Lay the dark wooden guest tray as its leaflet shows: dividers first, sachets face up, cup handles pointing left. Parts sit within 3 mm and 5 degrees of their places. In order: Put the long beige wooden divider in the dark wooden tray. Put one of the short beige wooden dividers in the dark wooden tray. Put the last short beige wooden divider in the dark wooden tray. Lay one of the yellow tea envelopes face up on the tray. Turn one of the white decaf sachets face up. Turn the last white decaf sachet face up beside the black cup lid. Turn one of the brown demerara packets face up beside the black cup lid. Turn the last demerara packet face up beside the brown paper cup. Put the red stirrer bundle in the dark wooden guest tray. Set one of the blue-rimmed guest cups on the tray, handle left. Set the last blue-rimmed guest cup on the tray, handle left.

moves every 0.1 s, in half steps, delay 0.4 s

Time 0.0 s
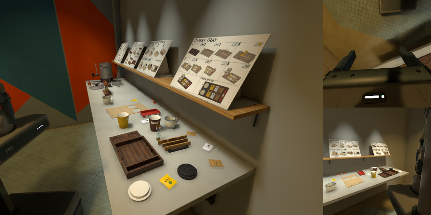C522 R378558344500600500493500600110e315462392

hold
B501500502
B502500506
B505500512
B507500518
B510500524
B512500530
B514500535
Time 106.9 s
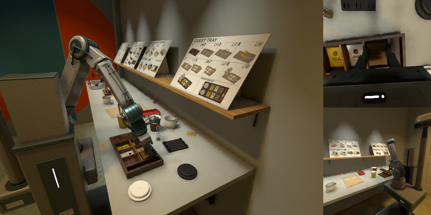C522 R482618402527595514546500411043e412504429

hold
hold
hold
R500496500500500500460
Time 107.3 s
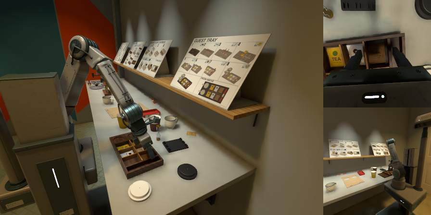C522 R483618402527595514546500411078e412504429

R500494500500500500460
R500496500500500500460
R500500500497500504460
R500510502491500517462
R497522506485500526500
R497532504488500520500
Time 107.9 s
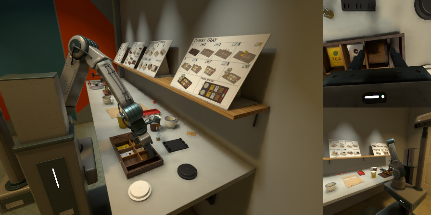C522 R483617402527595514546500411038e411503429

R498534500496502509500
R500522498
R500508502500500500500
R500500500
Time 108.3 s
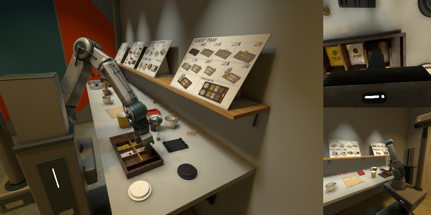C522 R482620402516598507546499411000e417508436

R502500498500498500500
hold
hold
R500500500
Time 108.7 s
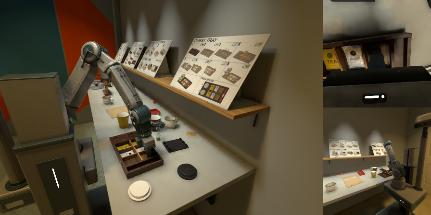C522 R482624402514599507546500411000e419509436

R500498500
R500482500
R500468500
R500462500
R502466500
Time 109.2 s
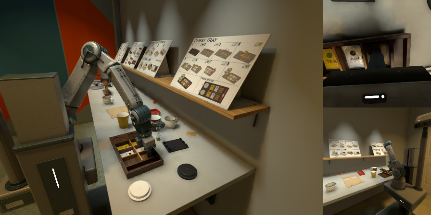C522 R483624402513599507546500411000e420509436

R502480498
R500494500500498500540
R500500500500500500540
R500500500500500500540
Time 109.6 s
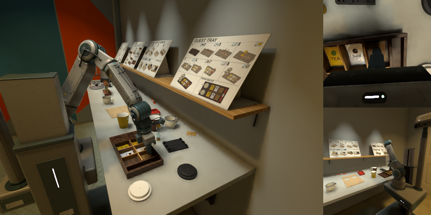C522 R483618402514599507546500411000e415507436

hold
hold
hold
R502480502500498498500
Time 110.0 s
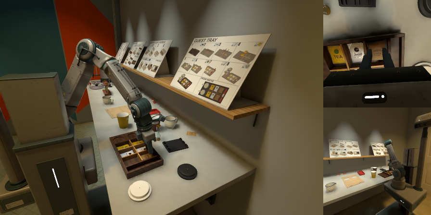C522 R483616402514599507546500411049e415507436

R509462508503494496500
R528458524506480489500
R549468540512468482500
R567482554521464474500
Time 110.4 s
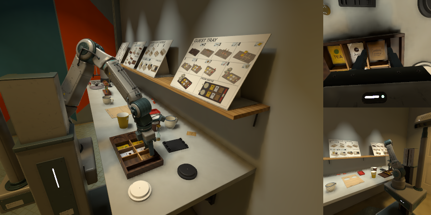C522 R483615402514599507547500412050e414506436

R577492564529466467460
R582504571534472464460
R585510578535476466460
R586516580532476472500
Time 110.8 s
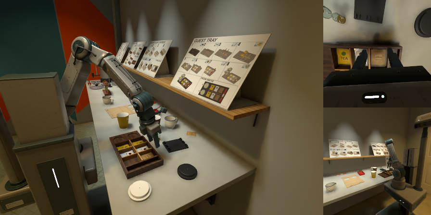C522 R492608410523595519563500423050e413505432

R588520582527472479500
R587522586519468485478
R587524586514464490500
R586524584511462494500
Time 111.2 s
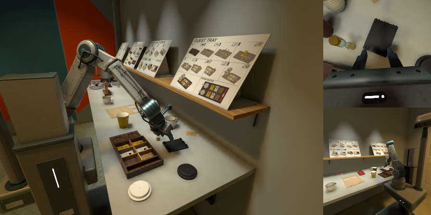C522 R510610426537581546577500437022e424510427

R582524579509464496500
R575522567505472497500
R563518555502478498500
R549514540502486500500
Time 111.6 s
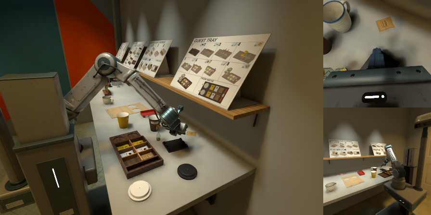C522 R528614443529572563591500459000e441525428

R536510525502494500500
R518504512
R506502503500500498500
hold
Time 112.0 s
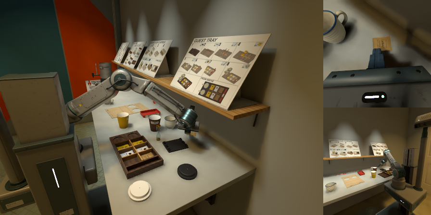C522 R542618455518571568597500475000e453540430

hold
R506512513
R509526528
R510532532500500502500
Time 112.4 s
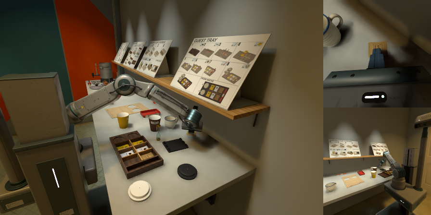C522 R544619457517571569597500476000e454543430

R507526526
R503514515
hold
hold
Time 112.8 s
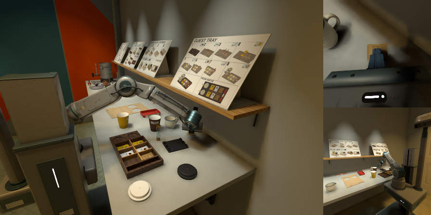C522 R546623461517571569597500476000e456547431

hold
hold
R500502500
R496506499
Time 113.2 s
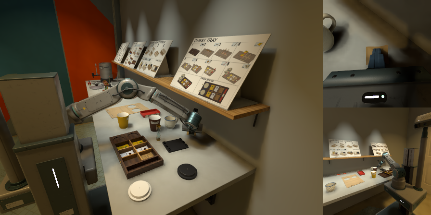C522 R546625463517571569597500476000e456548432

R480508498500494498500
R460506496500488498500
R444506495500484500500
R438506494498480502500
R436506496498478502500
R436506496500480502500
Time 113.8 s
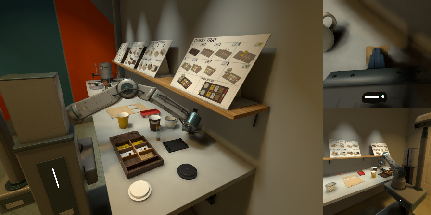C522 R544626463516570569598499478000e455546432

R434506495500480502500
R434506493500478502500
R434506495498478502500
R436506494498480502500
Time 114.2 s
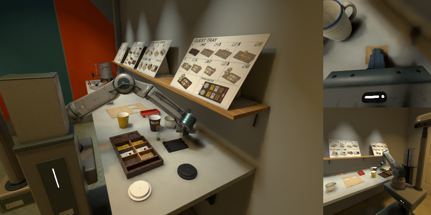C522 R532626462507570571600499491000e452540432

R444506495498482502500
R458506496500486502500
R474506497
hold
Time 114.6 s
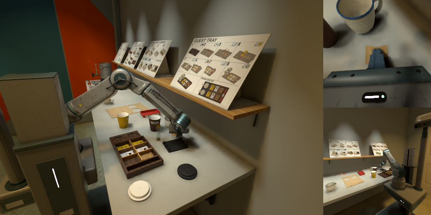C522 R519626460497570571600499505000e448534431

hold
hold
R500490490
R504474480498500502500
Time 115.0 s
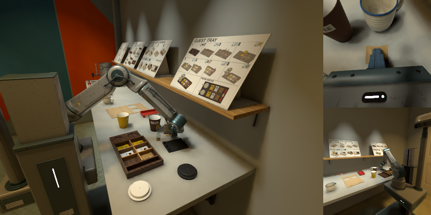C522 R511626460492570571599499513000e447532431

R516458483494510501500
R523456494486524499500
R522462504482534501500
R513474507480538500540
